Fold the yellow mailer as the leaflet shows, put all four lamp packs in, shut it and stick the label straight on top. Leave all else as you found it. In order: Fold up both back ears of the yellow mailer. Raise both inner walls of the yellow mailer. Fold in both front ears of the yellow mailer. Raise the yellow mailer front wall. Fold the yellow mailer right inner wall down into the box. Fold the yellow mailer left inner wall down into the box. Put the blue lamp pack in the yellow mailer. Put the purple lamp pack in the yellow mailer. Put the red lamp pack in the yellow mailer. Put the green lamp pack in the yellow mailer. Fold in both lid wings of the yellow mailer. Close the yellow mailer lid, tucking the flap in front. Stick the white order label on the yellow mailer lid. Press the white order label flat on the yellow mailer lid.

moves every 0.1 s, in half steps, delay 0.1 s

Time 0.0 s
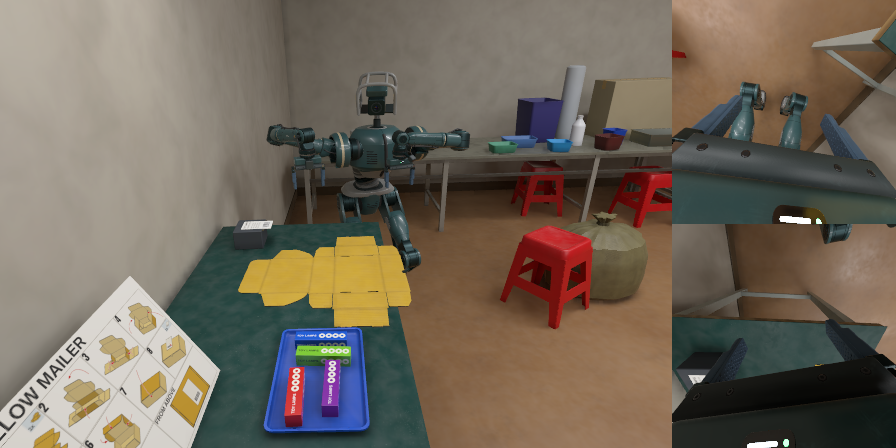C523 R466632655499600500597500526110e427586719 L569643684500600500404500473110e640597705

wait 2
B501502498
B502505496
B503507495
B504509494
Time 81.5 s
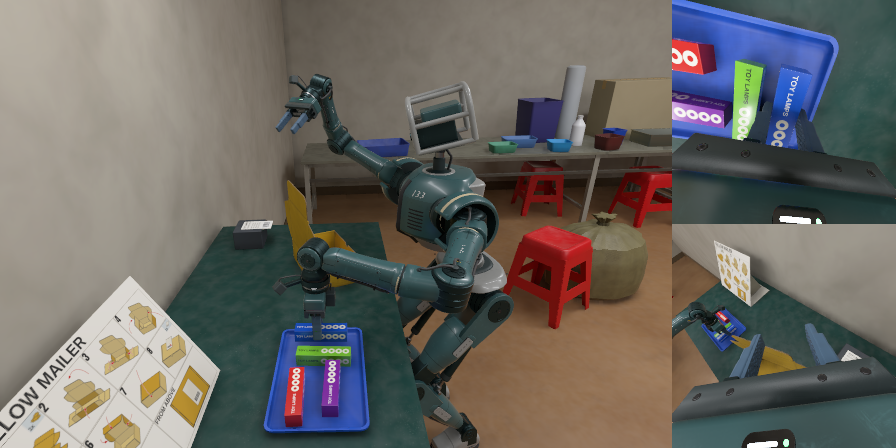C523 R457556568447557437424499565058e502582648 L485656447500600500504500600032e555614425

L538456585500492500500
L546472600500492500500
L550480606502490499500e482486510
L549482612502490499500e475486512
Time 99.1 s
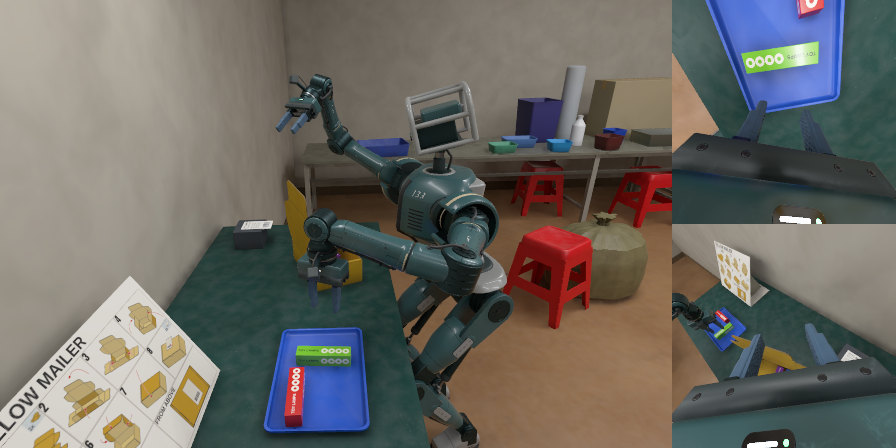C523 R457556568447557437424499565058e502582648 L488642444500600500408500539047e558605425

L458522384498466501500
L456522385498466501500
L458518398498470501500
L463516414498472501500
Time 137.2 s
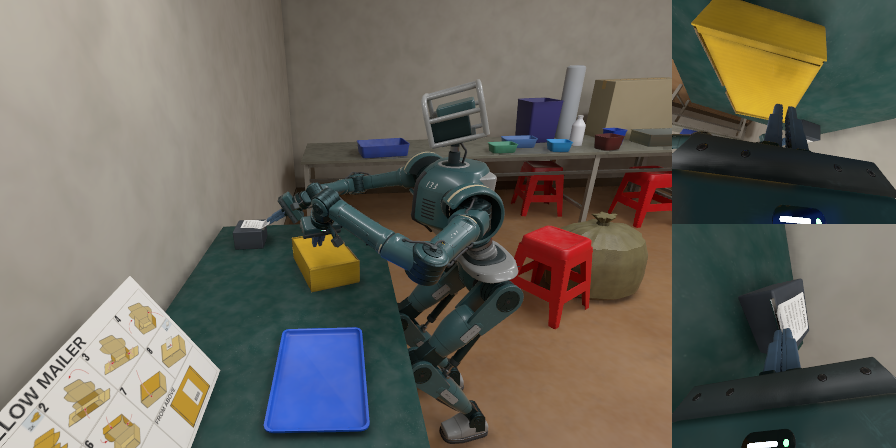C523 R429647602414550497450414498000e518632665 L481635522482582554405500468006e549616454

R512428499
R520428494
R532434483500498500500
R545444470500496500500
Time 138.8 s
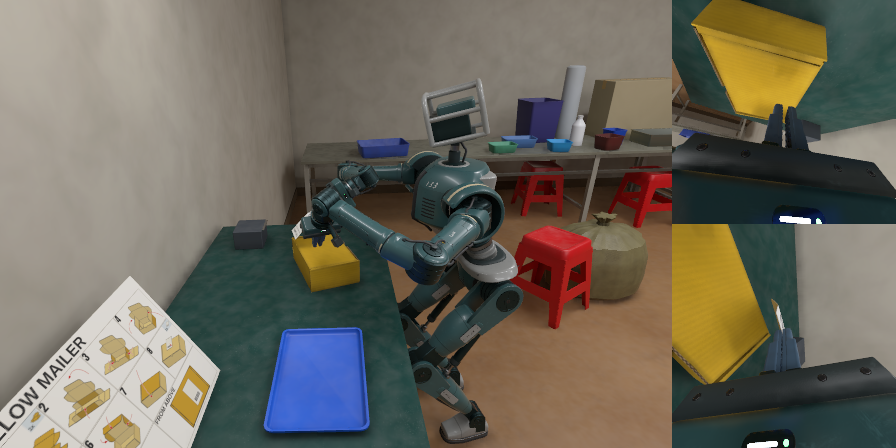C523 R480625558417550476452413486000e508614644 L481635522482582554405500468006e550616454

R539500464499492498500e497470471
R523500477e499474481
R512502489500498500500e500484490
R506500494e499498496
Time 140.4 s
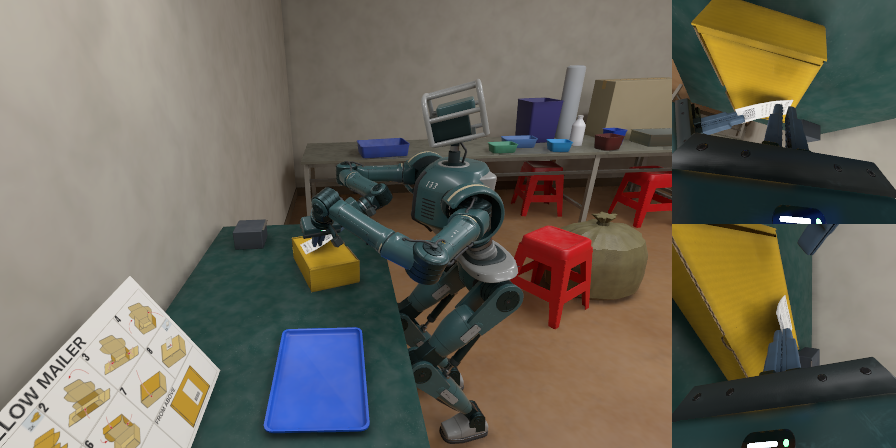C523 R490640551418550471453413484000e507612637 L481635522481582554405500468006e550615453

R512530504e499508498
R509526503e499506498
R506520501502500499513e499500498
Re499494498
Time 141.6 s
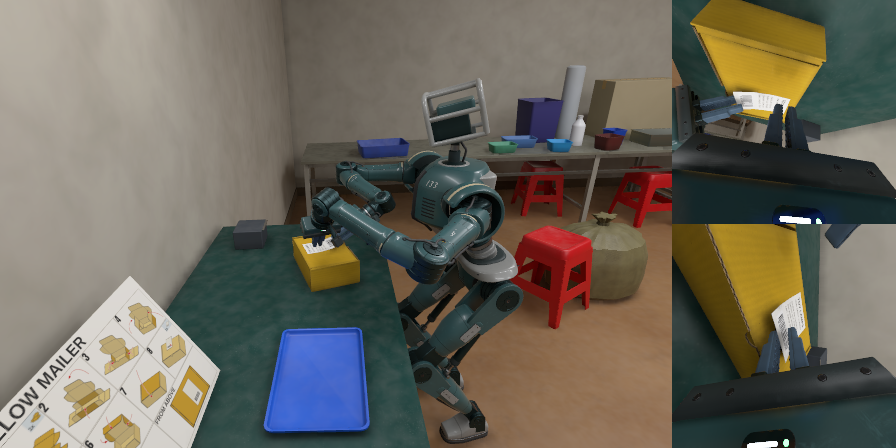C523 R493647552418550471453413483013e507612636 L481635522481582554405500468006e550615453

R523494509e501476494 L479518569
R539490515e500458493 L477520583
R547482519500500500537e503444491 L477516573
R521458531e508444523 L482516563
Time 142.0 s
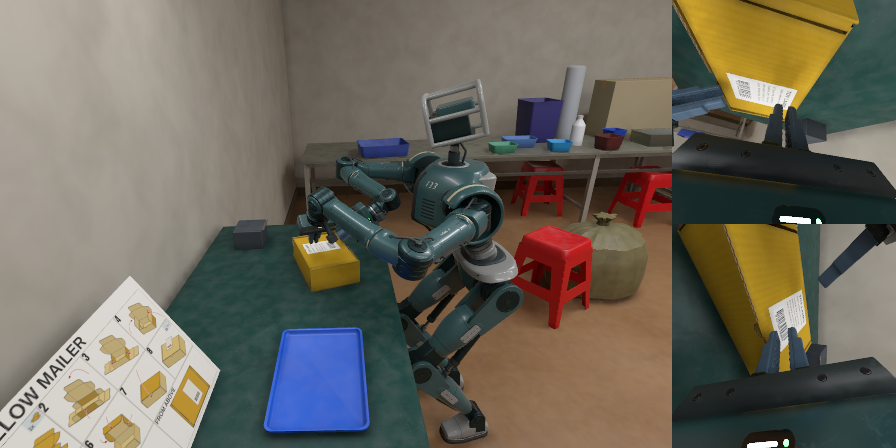C523 R499645554418550471453413483013e507607635 L477638536482582554405500468006e543616460

R486436541e516448559 L484514552
R474432540e518460570 L487508535
R478444532 L493508522
R482458524 L498522511
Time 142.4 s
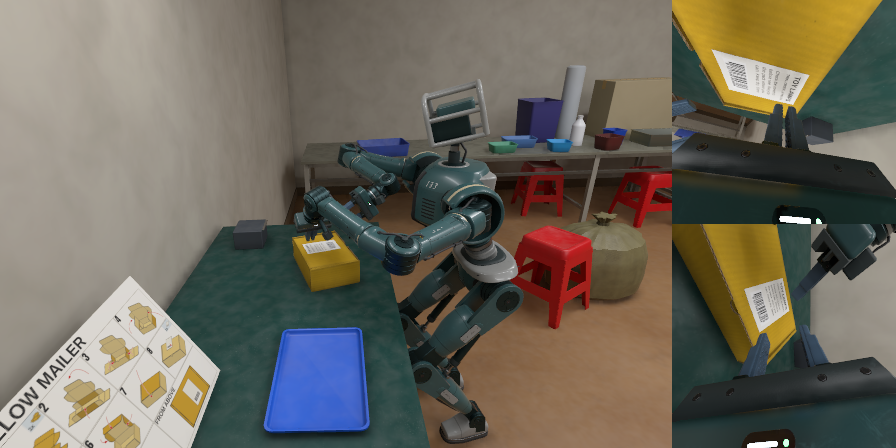C523 R497631563418550471453414483050e511595647 L473641546482582554405500468006e536617467

R488474515 L499538503
R494486506 L502540499
L502530499
L499520498
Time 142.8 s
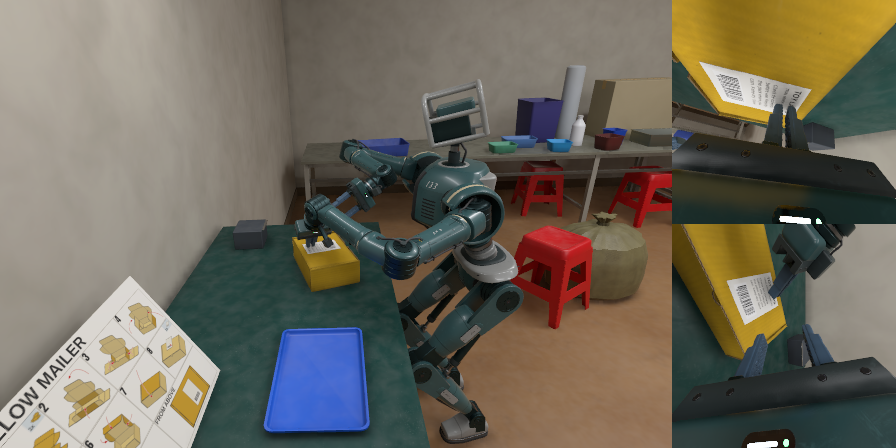C523 R496627565418550471453414483050e513593650 L474648547482582554405500468006e536620467

L499514498
L499502498
L504490502
L534486511
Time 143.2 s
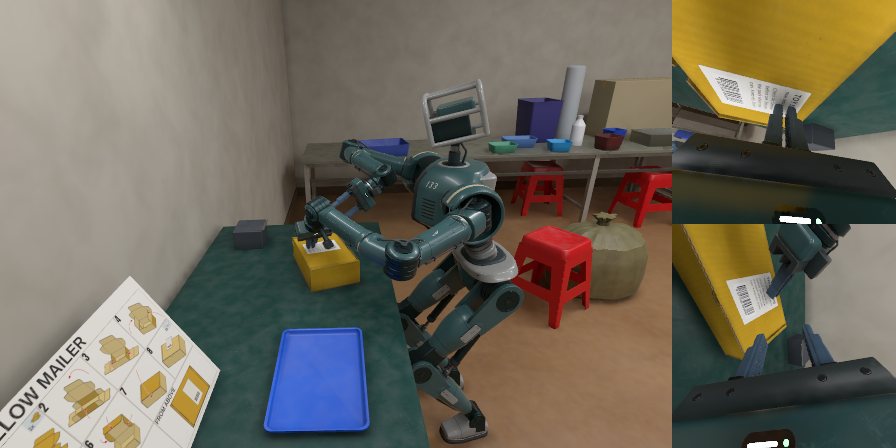C523 R496627565418550471453413483050e513593650 L474648546481582554405500468006e537620467

L561490522
L546508515
L516520506
L500520500
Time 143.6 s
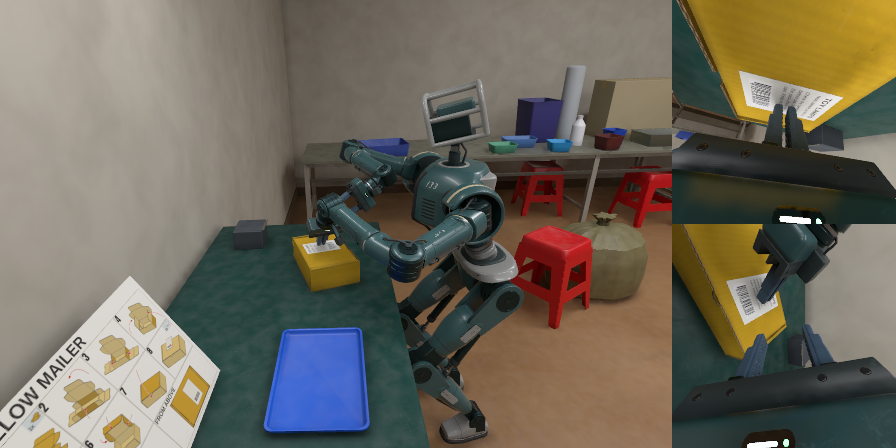C523 R496627565418550471453413483050e513593650 L482648550481582554405500467006e539620464

L500510500
L500500500
L506488501
L534484511
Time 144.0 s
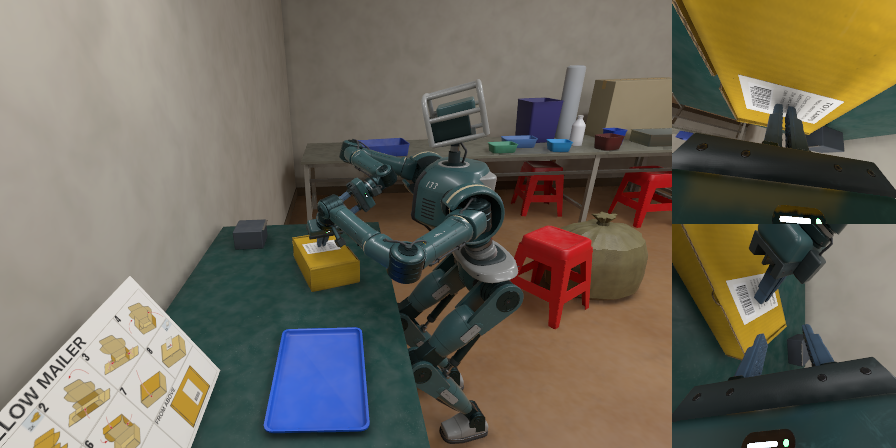C523 R495627565418550471453414483050e513593650 L483648550481582554405500468006e539620464

L559490520
L546508515
L518520505
L500520500
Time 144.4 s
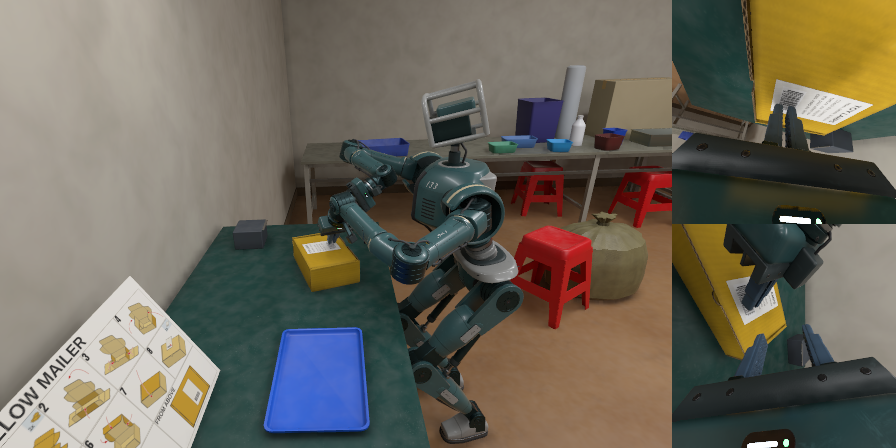C523 R496627565418550471453413483050e513593650 L492648553481582554405500468006e541620462

L498512501
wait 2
L500512500
hold
R497502502
hold
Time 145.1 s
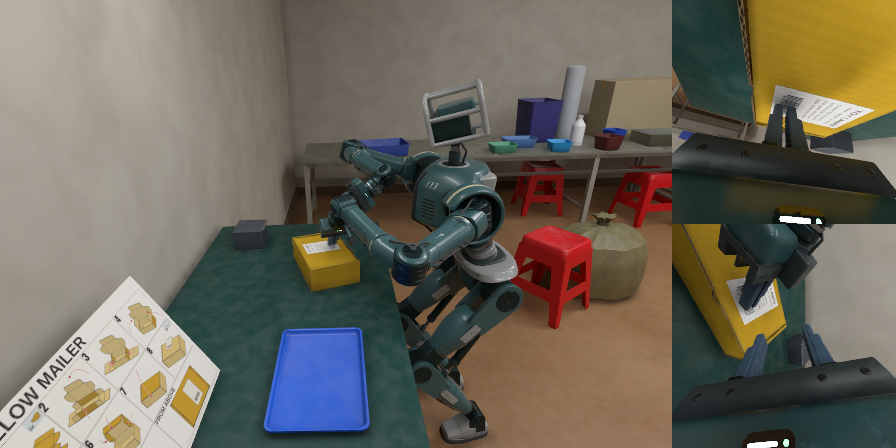C523 R496627565418550471453413483050e513593650 L491649553481581555405499467006e541621461

hold
hold
L504476485499500498540
L509444467499500498540
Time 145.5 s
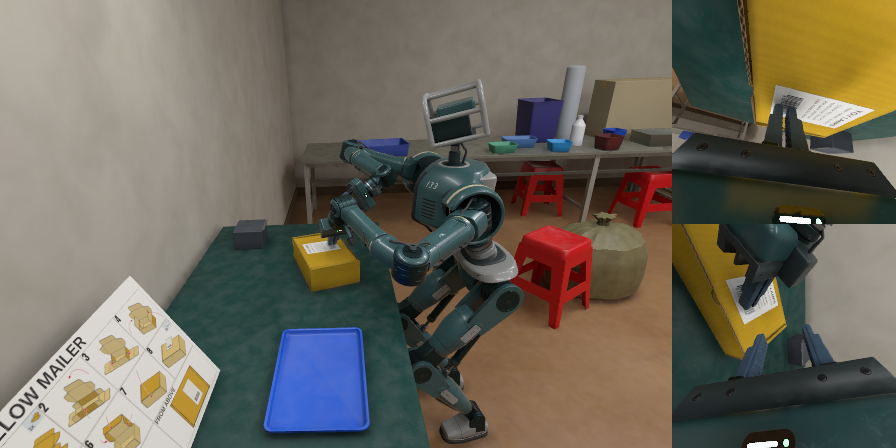C523 R495627565418550471453413483050e513593651 L491649553481581555405499467006e541621461

L517430447500500500540
L525440433500500500533
L527450419
L530456412
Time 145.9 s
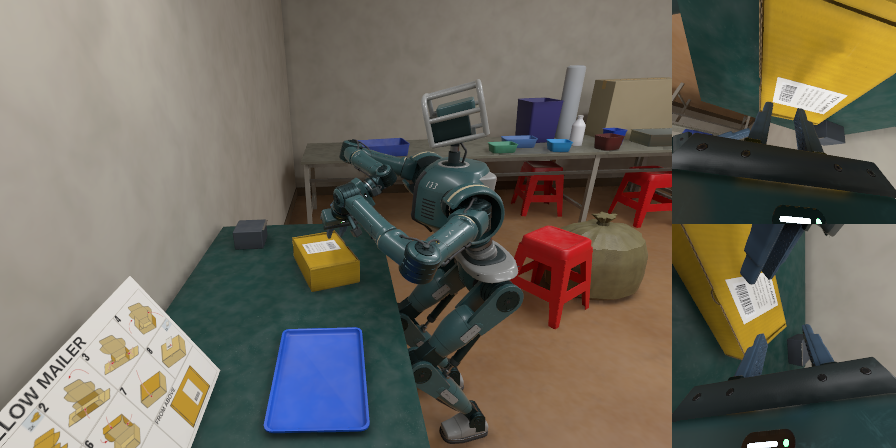C523 R495627565418550471453413483050e513593651 L495637542481582554406500467035e548616455

L531458409499502498500
L532460411e564484462
L526466424e556486472
L521470435e546490479
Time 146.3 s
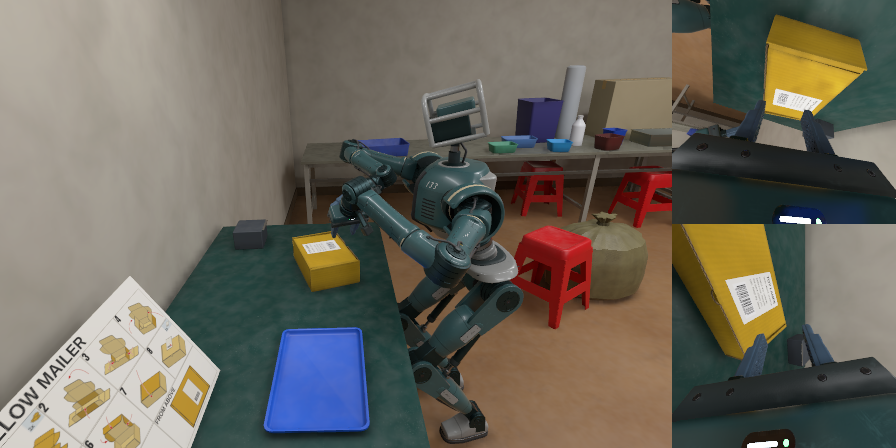C523 R495627565418550471453413483050e513593651 L503626520481582554405500468050e565612444

L515480454
L510488472
L505494487
hold
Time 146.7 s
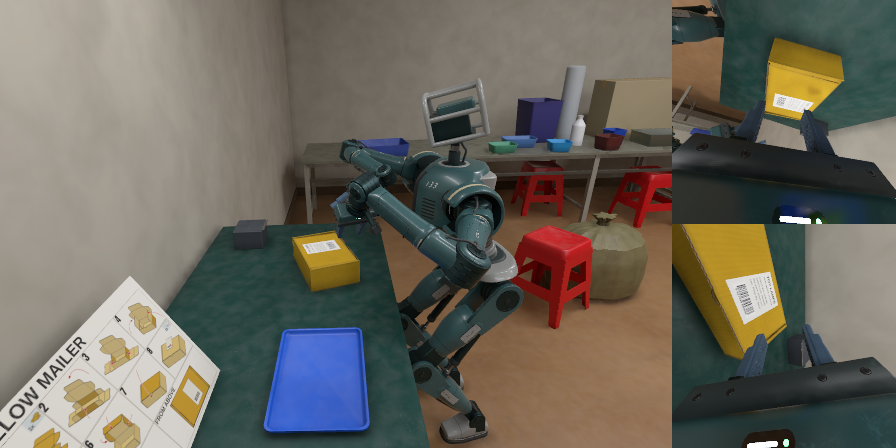C523 R495627565418550471453413483050e513593651 L506622512482582554405500468050e569612443

hold
hold
hold
hold
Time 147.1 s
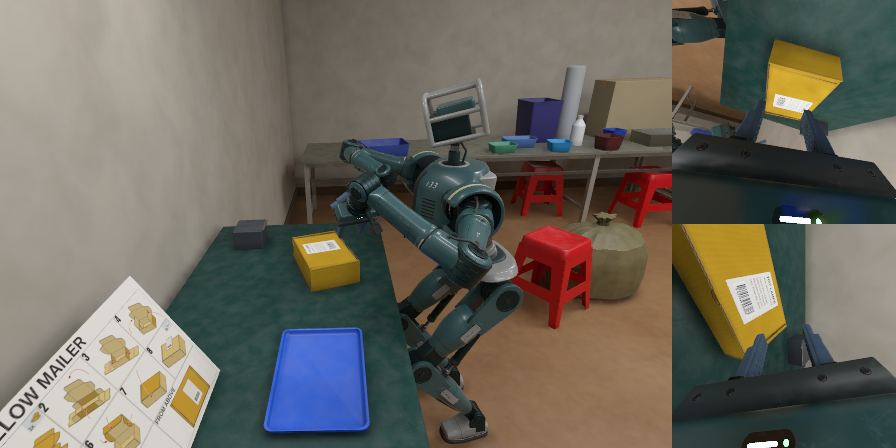C523 R495627565418550471453414483050e513593651 L506622511482582554405500468050e569612442

hold
hold
hold
hold
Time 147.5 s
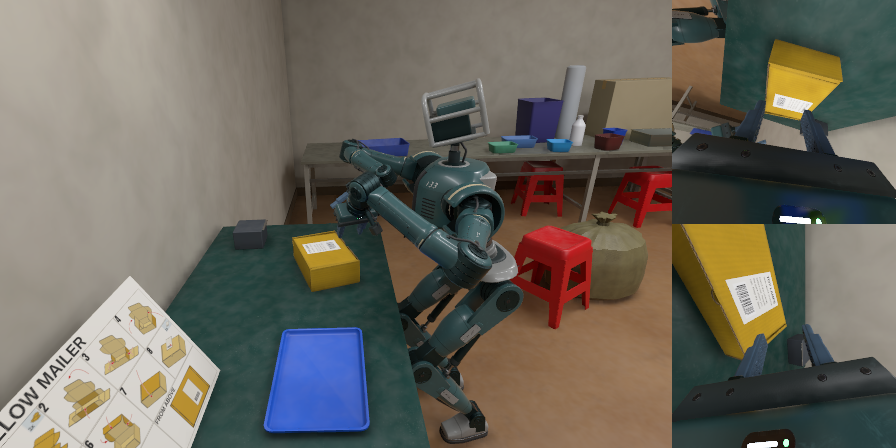C523 R495627565418550471453413483050e513593651 L506622511482582554405500468050e569612442

done
